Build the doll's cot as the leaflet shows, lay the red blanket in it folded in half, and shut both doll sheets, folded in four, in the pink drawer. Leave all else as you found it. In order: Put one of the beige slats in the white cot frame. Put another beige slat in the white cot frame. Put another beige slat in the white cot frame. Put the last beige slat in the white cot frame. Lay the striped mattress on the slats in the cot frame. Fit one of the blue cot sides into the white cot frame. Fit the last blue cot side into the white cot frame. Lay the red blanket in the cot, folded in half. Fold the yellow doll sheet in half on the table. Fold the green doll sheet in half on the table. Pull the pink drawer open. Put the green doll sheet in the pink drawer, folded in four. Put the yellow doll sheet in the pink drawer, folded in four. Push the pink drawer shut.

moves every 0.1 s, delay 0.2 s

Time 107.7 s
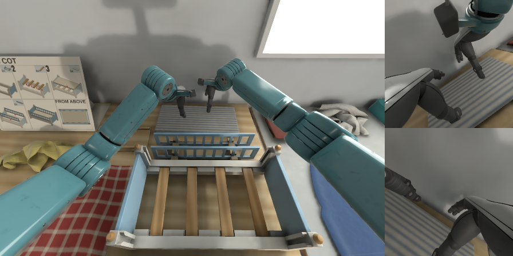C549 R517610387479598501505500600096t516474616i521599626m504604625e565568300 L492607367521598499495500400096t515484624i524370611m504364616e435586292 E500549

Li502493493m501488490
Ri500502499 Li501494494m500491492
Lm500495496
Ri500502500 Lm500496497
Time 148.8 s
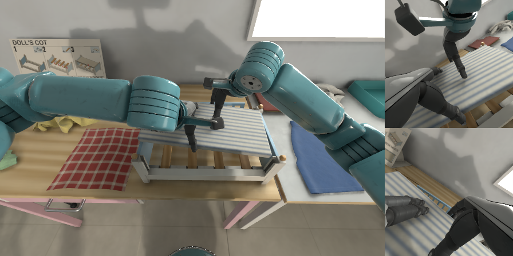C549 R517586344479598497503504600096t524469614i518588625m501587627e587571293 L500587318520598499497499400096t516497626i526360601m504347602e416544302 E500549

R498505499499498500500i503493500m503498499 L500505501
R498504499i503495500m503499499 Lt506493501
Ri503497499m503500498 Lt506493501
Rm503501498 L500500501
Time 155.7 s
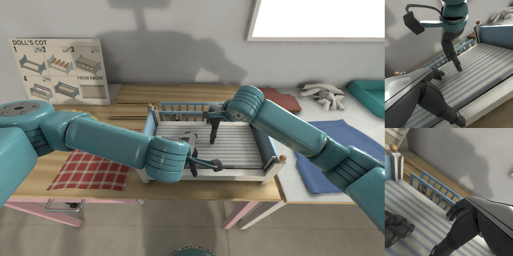C549 R517609346480598495498504600080t517485622i521581625m505579625e588581287 L501609312521598500502499400096t514504625i523376615m504377622e419559301 E500549

R500478503t500512500 L495473505
R499479504t500512500 L493471508500500502500
R499481506500500498500t500512500e496486509 L489468512500501507500
R498482509501501496500t500506500 L485466516500501511500
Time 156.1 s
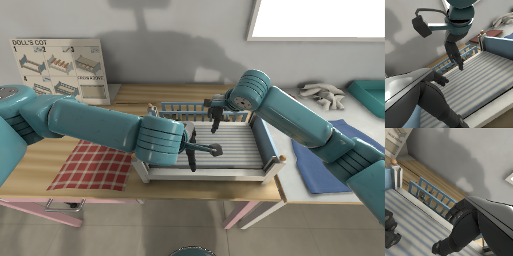C549 R517600347479598495498504600056t515504624i521575625m504575625e588577290 L499597314521598500502500400096t515512623i521394624m504393626e417551302 E500549

R497483511501501494500i500497500m500498500 L482466518500501512500
R496484513502501492500t500501500i501500500m500499500 L477471517500501510500
R496485516502501491500t500505500 L470478516500501507500
R495486517502501492500i500499500 L462486513500500505500e469489487
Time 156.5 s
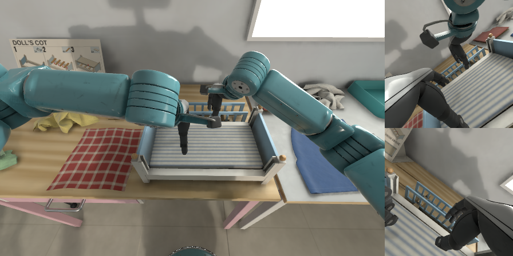C549 R516592350484599496499504600045t515514624i521574625m504574625e584571294 L493584320508600500501500400096t515512623i521394624m504393626e416541302 E500549

R494486517502501492500t501510499i499494499m500498499 L456493511e459494481
R496489513501501493500t500501500i499500500m500501500 L452498509
R498494507t499500500i500502500 L450500508
L451501508
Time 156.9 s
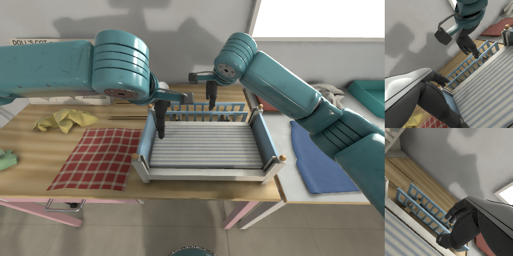C549 R515586357497600499501501600039t515519624i521572625m504573625e576564299 L477577326500600500500500400096t515512623i521394624m504393626e404536297 E500549

Rt500499500 L451500509
L451500509
L450500509e468502464
L450500509e472501464
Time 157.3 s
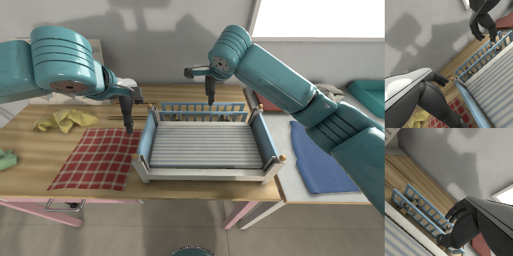C549 R515585359500600499501501600039t515519624i521574625m504574625e574562300 L459577329500600500500500400096t515512623i521394624m504393626e386538284 E500549

L450500508501500500500e476502464
L451500508
L451500509
L460500507
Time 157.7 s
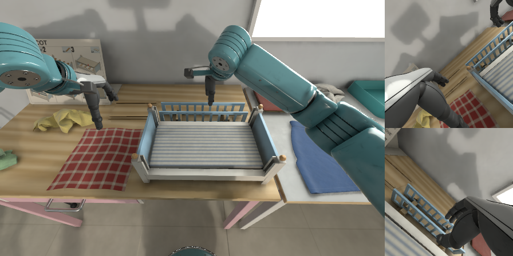C549 R515585359500600499501501600040t515519624i521574625m504574625e574562300 L438577333500600500500500400096t515512623i521394624m504393626e374539269 E500549

L478500503
L494500501
hold
hold
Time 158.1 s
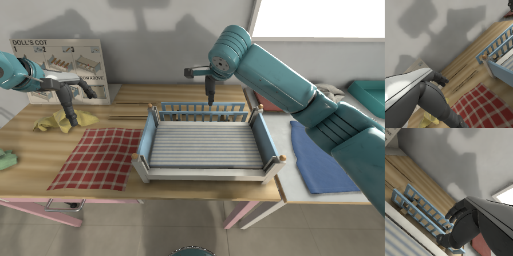C549 R515585359500600499501501600040t515519624i521574625m504574625e575562300 L419577336500600501500501400096t515512623i521394624m504393626e369540259 E500549

R497508508t500502500i500499500m500498500
R495517516m500499500
R494521520t500507499i500496500m500498500
R495520520t500503500m500497500
